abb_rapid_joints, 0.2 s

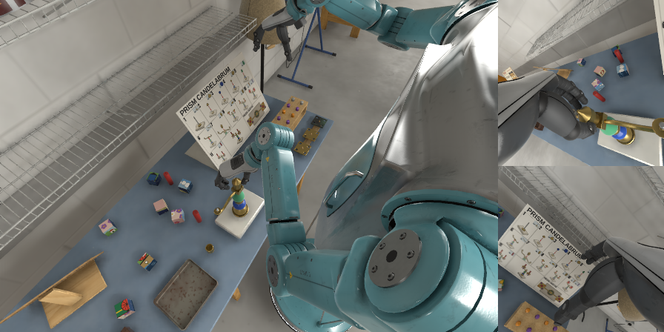R joints 36 52 -24 116 45 -87 34, 479 -315 417, 0 0 -100, 100 0 0, 96, tips 15 -12 123, 21 106 124, 4 106 125. L joints 20 0 -51 98 -25 -109 83, 391 58 231, 1 0 -100, -74 -67 0, 35, tips 15 -22 124, 24 -72 125, 6 -72 125. Torso joints 499. Base. Camera 145 347 875, 31 -46 -83, -85 -52 -3
T_ROB_R: MoveAbsJ [36.3,52.0,-23.7,115.7,44.8,-87.0,34.4], vmax, fine, tool0;
T_ROB_R: g_MoveTo 96.0;
T_ROB_R: Set_thumb [15.0,-12.0,123.1];
T_ROB_R: Set_index [21.2,105.6,124.3];
T_ROB_R: Set_middle [4.0,106.3,125.3];
T_ROB_L: MoveAbsJ [19.6,-0.3,-51.1,98.4,-24.7,-109.3,83.3], vmax, fine, tool0;
T_ROB_L: g_MoveTo 35.3;
T_ROB_L: Set_thumb [14.6,-21.6,124.4];
T_ROB_L: Set_index [23.5,-71.8,125.1];
T_ROB_L: Set_middle [6.4,-72.0,125.2];
Set_torso [498.6];
Set_base [0.0,0.0,0.0];

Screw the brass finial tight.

T_ROB_L: MoveAbsJ [19.6,-0.4,-51.3,98.3,-24.8,-109.4,83.2], vmax, fine, tool0;
T_ROB_L: g_MoveTo 33.6;
T_ROB_L: Set_thumb [15.2,-24.3,124.4];
T_ROB_L: Set_index [23.5,-70.3,125.0];
T_ROB_L: Set_middle [6.4,-70.0,125.2];
